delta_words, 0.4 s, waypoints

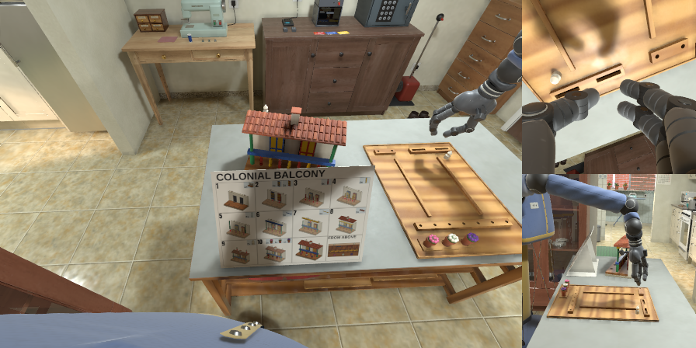R 680 556 692, -11 98 19, -92 -17 35, 24, tips 0 -24 176, 15 23 178, -15 22 178. Base. Camera 1481, 0 76 65, 100 1 0

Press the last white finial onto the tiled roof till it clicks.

R right 91 down 55 near 2 tipaway 0t500500500i500501500m500500500 B500500500
